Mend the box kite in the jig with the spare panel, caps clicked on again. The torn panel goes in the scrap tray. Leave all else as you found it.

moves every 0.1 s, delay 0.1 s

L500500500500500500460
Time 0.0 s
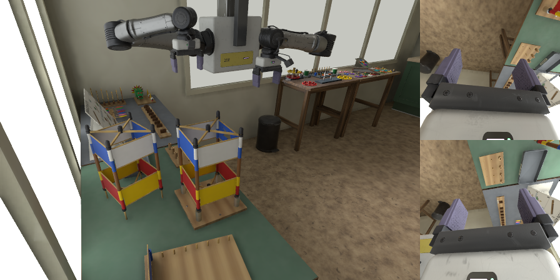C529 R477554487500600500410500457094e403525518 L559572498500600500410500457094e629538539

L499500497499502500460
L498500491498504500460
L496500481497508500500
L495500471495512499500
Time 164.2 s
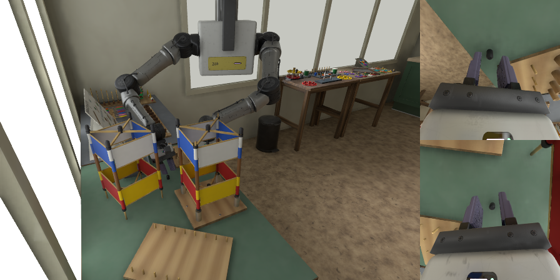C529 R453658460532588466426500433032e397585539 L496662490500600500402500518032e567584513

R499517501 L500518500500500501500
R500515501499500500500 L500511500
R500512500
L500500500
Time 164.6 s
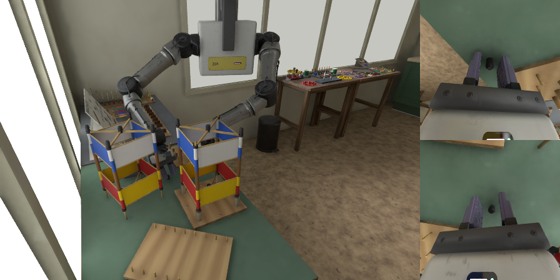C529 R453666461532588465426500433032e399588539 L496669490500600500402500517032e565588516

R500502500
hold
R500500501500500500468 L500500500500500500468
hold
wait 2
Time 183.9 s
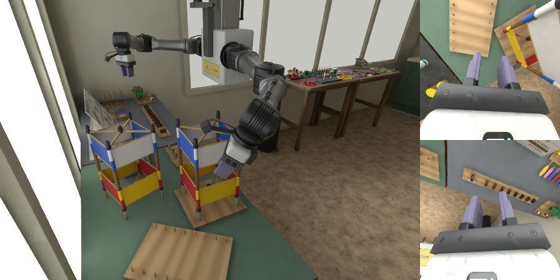C529 R388581572500600500415500552032e395550652 L506599379454588511523500597032e549556452

R500523500e500522501 L500523500e500522500
R500520500e500521500 L500520500e501521500
R500520500e500521500 L500521500e500520500
R500518500e500518500 L500518500e500519500
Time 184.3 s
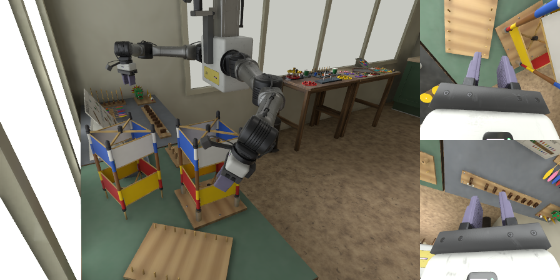C529 R388592572500600500415500552032e395559653 L506609379454588511523500597032e549566452

R500519500e500519500 L500519500e500520500
R500519500e500520500 L500520500e500520500
R500518500e500519500 L500518500e500518500
R500518500e500517500 L500517500e500518500
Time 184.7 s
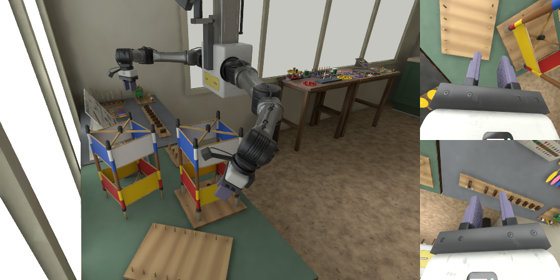C529 R388600572500600500415500552032e395568653 L506618379454588511523500597032e549574452

R500519500e500518500 L500518500e500519500
R500517500e500518500 L500518500e500518500
R500517500e500518500 L500518500e500517500
R500518500e500518500 L500518500e500518500
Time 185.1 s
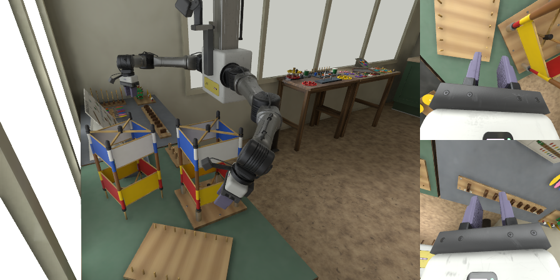C529 R388608572500600500415500552032e395576653 L506625379454588511523500597032e549582453

R500517500e500517500 L500517500e500518499
R500519500e500518500 L500519500e500518500
R500519500e500519500 L500519500e500518500
R500519500e500519500 L500518500e500518500
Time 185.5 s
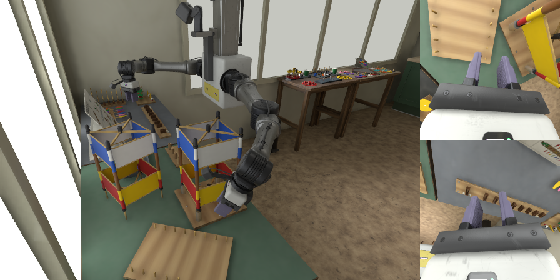C529 R388615572500600500415500552032e395583653 L506633379454588511523500597032e549590452

R500517500e500518500 L500517500e500518500
R500518500e500518500 L500518500e500519500
R500518500e500519500 L500519500e500519500
R500518500e500518500 L500519500e500518500
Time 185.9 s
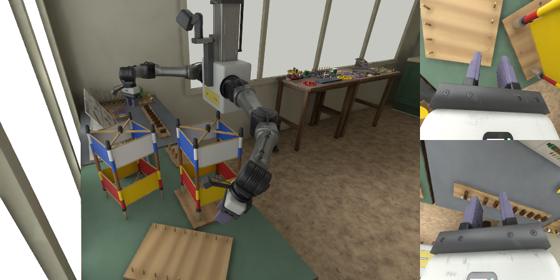C529 R388622572500600500415500552032e395591653 L506640379454588511523500597032e549598452

R500519500e500518500 L500519500e500518500
R500519500e500518500 L500518500e500518500
R500518500e500518500 L500517500e500518500
R500517500e500518500 L500517500e500518500
